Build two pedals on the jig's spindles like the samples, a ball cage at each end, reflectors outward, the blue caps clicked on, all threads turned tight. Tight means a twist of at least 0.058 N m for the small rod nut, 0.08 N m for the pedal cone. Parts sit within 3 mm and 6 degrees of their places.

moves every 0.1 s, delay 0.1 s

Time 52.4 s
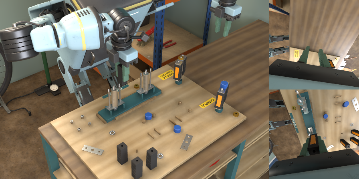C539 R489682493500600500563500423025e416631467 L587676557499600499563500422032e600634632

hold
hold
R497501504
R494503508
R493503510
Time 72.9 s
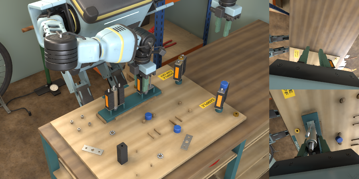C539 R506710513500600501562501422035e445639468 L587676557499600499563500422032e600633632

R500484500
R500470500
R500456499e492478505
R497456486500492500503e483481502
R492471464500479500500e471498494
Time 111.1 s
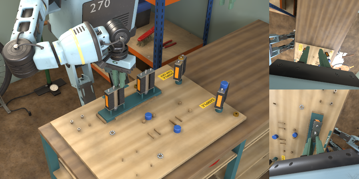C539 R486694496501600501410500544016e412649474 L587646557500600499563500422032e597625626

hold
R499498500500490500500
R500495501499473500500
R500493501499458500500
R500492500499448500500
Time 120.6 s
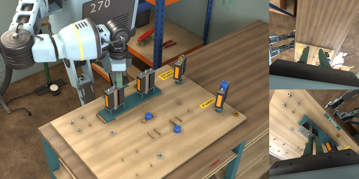C539 R486694497500600500493500600010e413640472 L587647557499600500563500422032e597625626

hold
R500499500500510500500
R500499500500527500500
R500499500500542500500
R500499501500551500500
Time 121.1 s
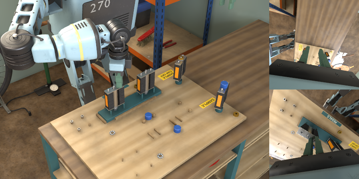C539 R486694497500600500518500598009e412640472 L587647557500600499563500422032e597625626

R500499501500556500500
R500499500500558500500e500502501
R500499500500558500500
R500500501500558500500
R500500501500557500500
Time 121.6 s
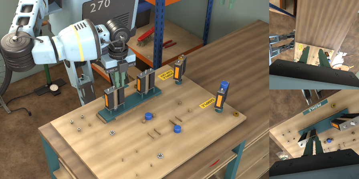C539 R486694497501600500594499534009e412642473 L587646557500600499563500422032e597624626

R501499500500557500500e500502500
R501499501501558500500
R500499501501558500500
R500499501500558500500
R501499501500558500500
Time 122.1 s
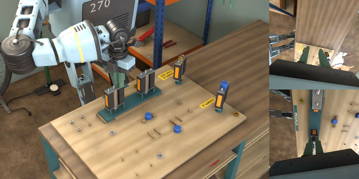C539 R486694497501600501576500435009e412645473 L587647557500600499563500422032e597624626

R501500501500558500500e501504501
R501499501500558500500
R501499501500558500500
R501499501500558499500
R500499501501558499500e499504501
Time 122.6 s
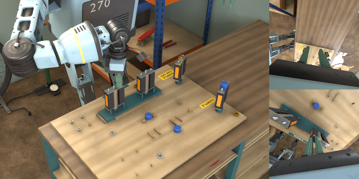C539 R486694497500600500480500402009e413648474 L587647557500600499563500422032e597624626

R500499501501558500500
R501499500500558500500
R501499500500558500500
R500499501500558499500
R500499501500557500500e500505501
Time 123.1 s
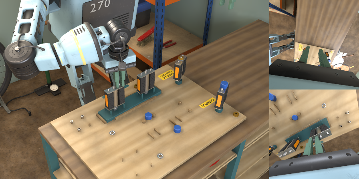C539 R486694497500600500404500470009e413651475 L587647557500600499563500422032e597625626

R500499501500552500500
R501499500500542500500
R500500500500528500500
hold
R500499501500503500500
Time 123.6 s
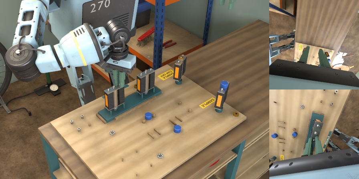C539 R486694497500600500410500543009e413654476 L587647557500600499563500422032e597625626

hold
hold
R501499500500499500510
R501499500500500500506
R500500500500500500500
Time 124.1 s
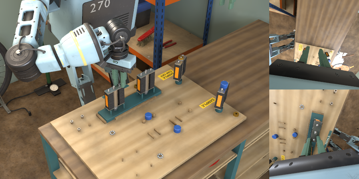C539 R486694497500600500410500543019e413654476 L587646557500600499563500422032e597625626

R499498500500487500500
R499495500500470500500
R500493500500456500500
R500492500501447500500e500487497
R500494500500443500500
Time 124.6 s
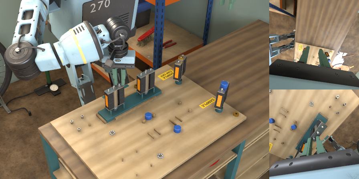C539 R486692497500600500400501497015e413652475 L587647557500600499563500422032e597625626

R500496499500442500500
R500500500500442500500
R500499500500442500500
R499500500500442500500
R500500500500442500500
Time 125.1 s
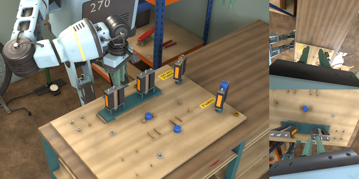C539 R486690497501600500454501411015e413648474 L587647557499600499563500422032e597624626

R500500500500442500500e500492498
R500500500500442500500
R500500500500443500500
R500500500500443500500
R500500500500442500500
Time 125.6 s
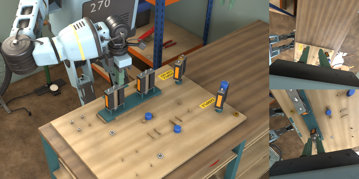C539 R486690497500600501556500417015e413645473 L587647557500600499563500422032e597625626

R500500500500442500500
R500499500500443500500
R500499500500442500500e499492498
R500501500500442499500
R500502500500442499500
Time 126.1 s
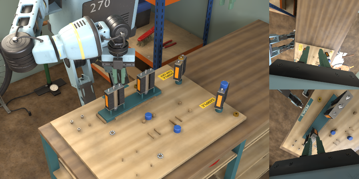C539 R486690497500600501600500508015e413643473 L587647557500600499563500422032e597625626

R500503500500442500500
R500505500500442500500
R500507500500443500500
R500507500500443500500
R500505500500450500500e500496499
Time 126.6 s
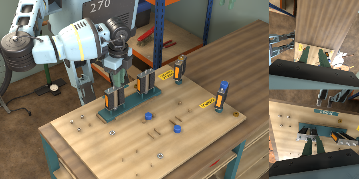C539 R486693497500600501541499591015e412642473 L587647557500600499563500422032e597625626

R500502500500461499485e500494499
R500500500500476500500
R500500500500490500500
hold
hold
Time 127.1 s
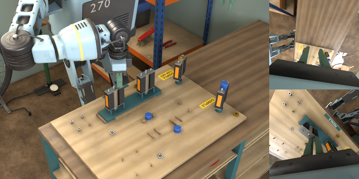C539 R486694497500600500492500600009e412641472 L587647557500600499563500422032e597625626

R500500500500513500500
R500500500500530500500
R500500500500544500500
R500500500500553500500
R500500500500557500500
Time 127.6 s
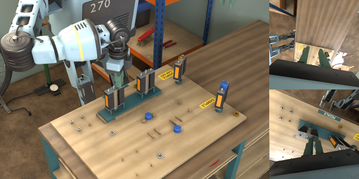C539 R486694497501600501540499592009e412642472 L587647557500600499563500422032e597625626

R500500500500557500500
R500500500500557500500e501502501
R500500500500558500500
R500500500500558500500
R500500501500559500500
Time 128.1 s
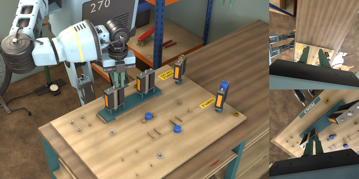C539 R486694497501600500599499510009e412644473 L587646557500600499563500422032e597625626

R500500501500558500500
R501500501501558500500e501503501
R501500500501558500500
R501500500500558500500
R500500501500558500500
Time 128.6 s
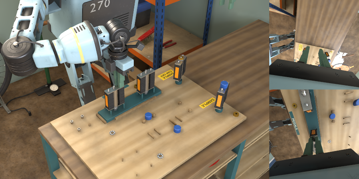C539 R486694497501600500557500418009e412647474 L587646557500600499563500422032e597624626

R500500501500558500500
R500500501501557500500e500504501
R501500501501557500500
R501499500500558500500
R501499500500558500500
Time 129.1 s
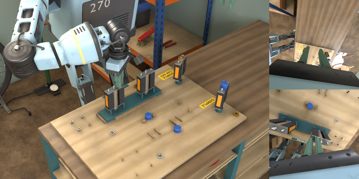C539 R486694497500600500456500410009e413650474 L587647557500600499563500422032e597625626

R500500501500558499500
R500499501500558499500
R500499501500558500500e501505502
R501499500500557500500
R501500500500550500500e500496499
